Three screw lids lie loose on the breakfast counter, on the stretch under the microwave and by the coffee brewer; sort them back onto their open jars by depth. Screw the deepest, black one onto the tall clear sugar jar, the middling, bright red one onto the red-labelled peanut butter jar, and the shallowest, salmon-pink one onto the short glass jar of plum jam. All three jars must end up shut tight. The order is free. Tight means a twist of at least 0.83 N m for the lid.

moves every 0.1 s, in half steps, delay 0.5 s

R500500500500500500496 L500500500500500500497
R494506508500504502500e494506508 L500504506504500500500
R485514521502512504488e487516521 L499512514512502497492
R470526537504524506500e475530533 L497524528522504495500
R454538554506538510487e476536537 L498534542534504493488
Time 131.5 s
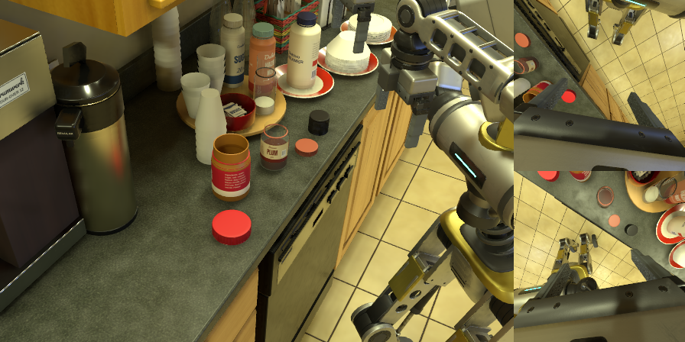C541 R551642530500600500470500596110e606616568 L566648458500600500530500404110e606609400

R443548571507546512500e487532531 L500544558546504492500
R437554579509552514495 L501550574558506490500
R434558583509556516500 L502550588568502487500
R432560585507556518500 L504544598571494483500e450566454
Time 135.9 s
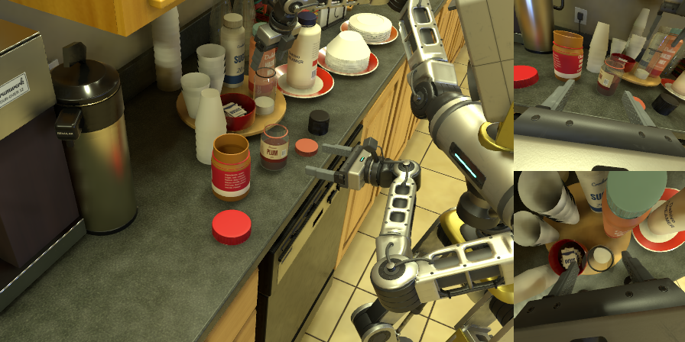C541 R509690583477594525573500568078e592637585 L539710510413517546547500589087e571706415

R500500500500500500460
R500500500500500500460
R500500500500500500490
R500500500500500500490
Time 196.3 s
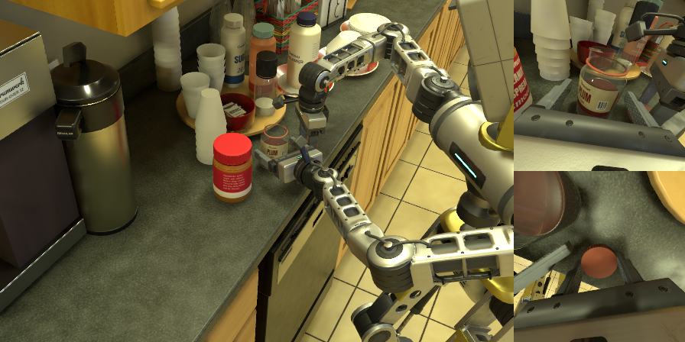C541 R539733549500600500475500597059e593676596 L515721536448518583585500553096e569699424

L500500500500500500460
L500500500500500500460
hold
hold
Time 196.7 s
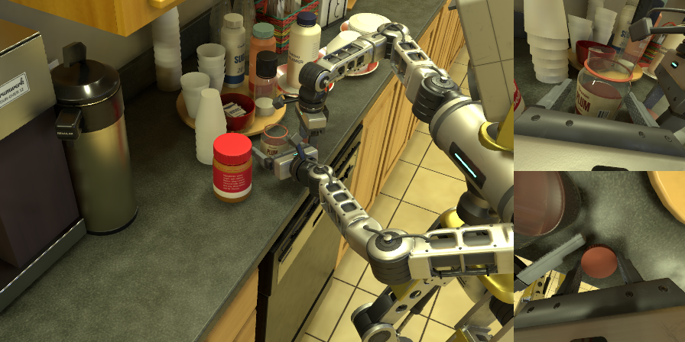C541 R539733549500600500475500597059e593676596 L514721537448518583585500553096e569699426

L500500500500500500460
L500500500500500500490
L500500500500500500490
L500500500500500500490
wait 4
R500484500500502500500
R500462500500506500500
R500434500500508500500
R500412500500510500500
R500396500500512500500
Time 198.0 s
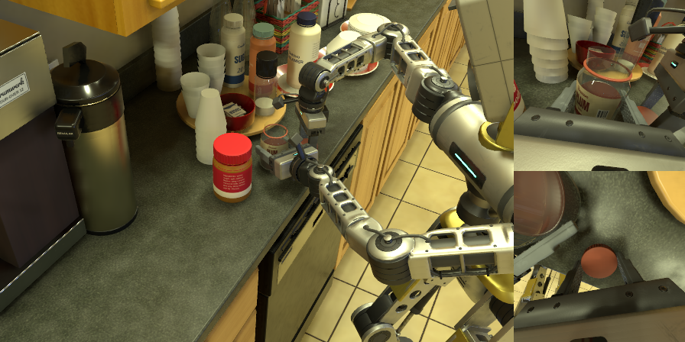C541 R539733549500600500475500597059e593676596 L514721538448518583585500553069e569699426

R496390498500514500500
R477402485500516500500
R455424468500516500500
R430458451500514498500
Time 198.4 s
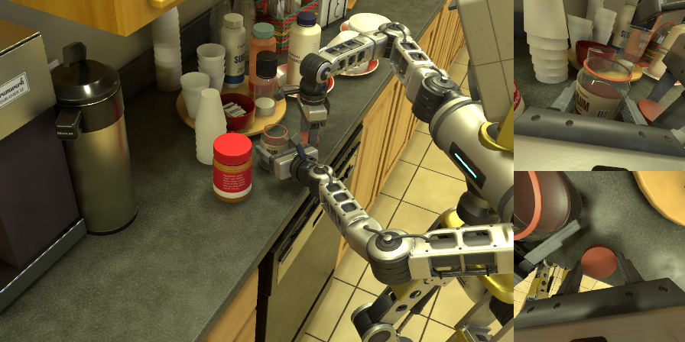C541 R539722549500600500480500598059e593675596 L514721538448518583585500553069e569699426

R417486441500514500500
R428502447500512502500e432480461
R444508460500508502500e455480470
R465516477498506502500e475494483
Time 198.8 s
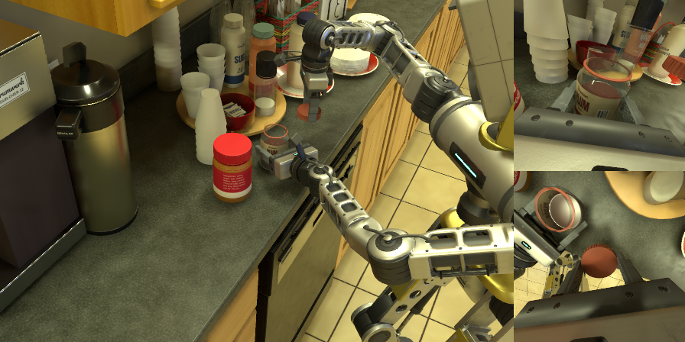C541 R535700547499600500491500600059e581672592 L514721538448518583585500553069e569700426

R483522489e492504494
R496516496e500502500
hold
hold
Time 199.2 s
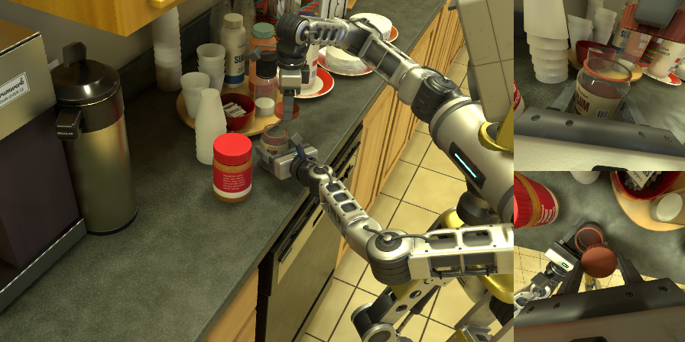C541 R520696536500600500501500600059e565667584 L514721538448518583585500553069e569699426

hold
R500504502
R500512504
R500516504
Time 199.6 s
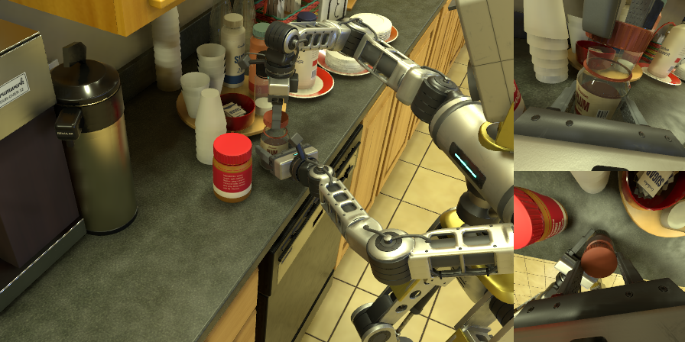C541 R516700533499600499503501600059e564668583 L514721538448518583585500553069e569699426

R500516500
R502512500500480500500
R502508500502442500500
R500508502502416500500
R498502500500410500500
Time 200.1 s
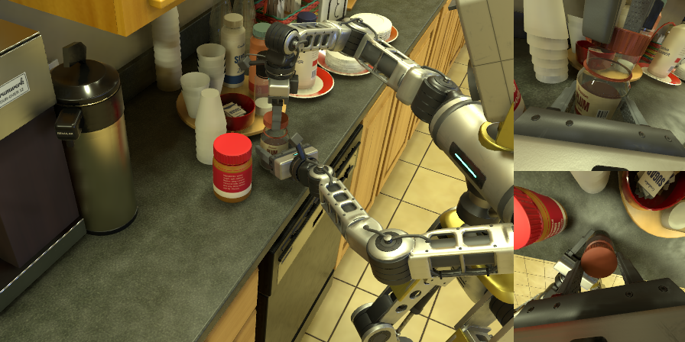C541 R516701534499600499503501600059e564668584 L514721538448518583585500553069e569700426

R500500500500430500500
R500502500500466500500
R500502500
hold
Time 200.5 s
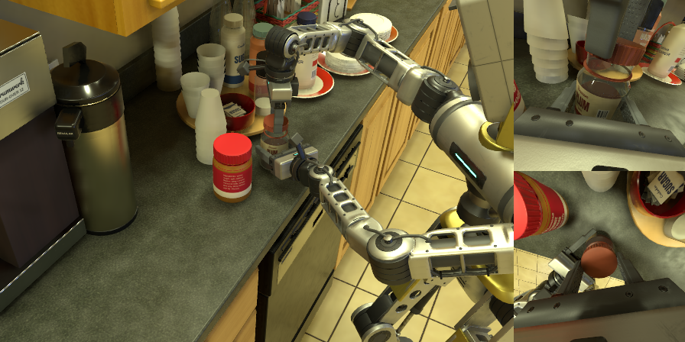C541 R516704534500600500474500597059e564669584 L514721538448518583585500553069e569700426

hold
R500504500
R500508500
R500510500
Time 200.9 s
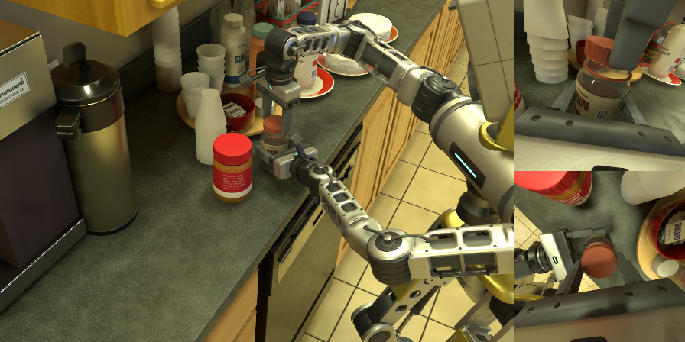C541 R516704534500600499438500578059e564670584 L514721538448517583585500553069e569700426

R500510500
R500512500500512500500 L500500500
R498510500500534500500
R498510502500560500500
R498508502500580500500
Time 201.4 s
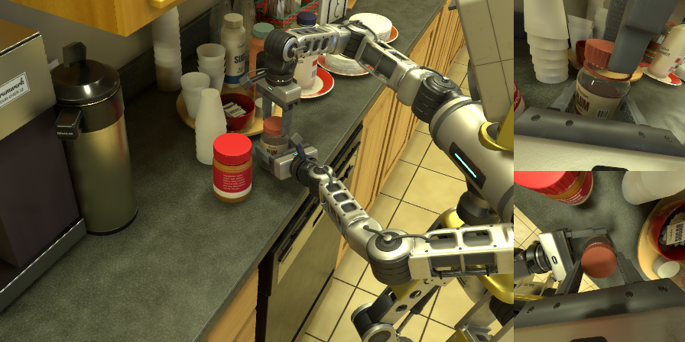C541 R516705534500600499438501578059e565670584 L514721538448517583585500553069e569700426

R500508502500590500500
R500508502500594500500
R500508502500596500500
R500508502498596500500
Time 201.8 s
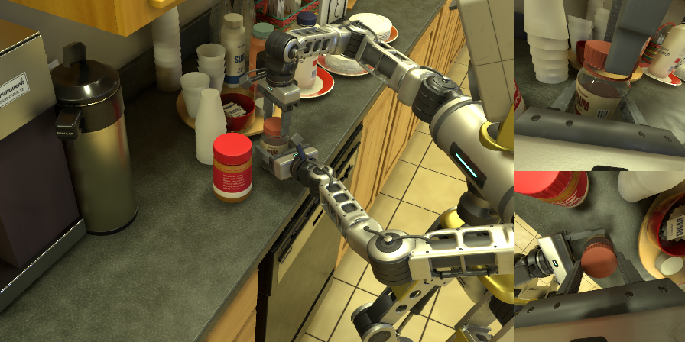C541 R517705534500600500452500588059e564670584 L514721537448517583585500553069e570700426

R500508502498594500500
R500508502500594498500
R500508500500596498500
R500508500500596500500
